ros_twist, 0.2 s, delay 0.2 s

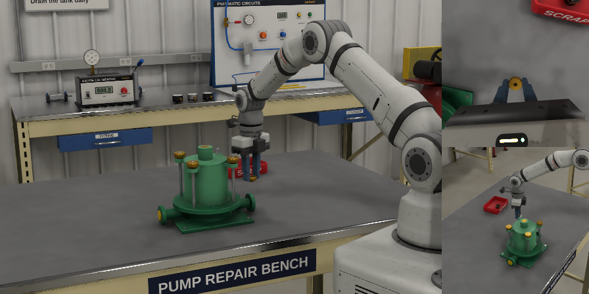R 720 -118 48, 0 0 -100, 3 -100 0, 28. Camera -557 1069 544, 74 -63 -23, -65 -76 -2

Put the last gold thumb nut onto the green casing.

twist: {linear: {x: -0.034, y: 0.105, z: 0.171}, angular: {x: 0.03, y: 0.03, z: 1.98}}
gripper: {position: 0.018}
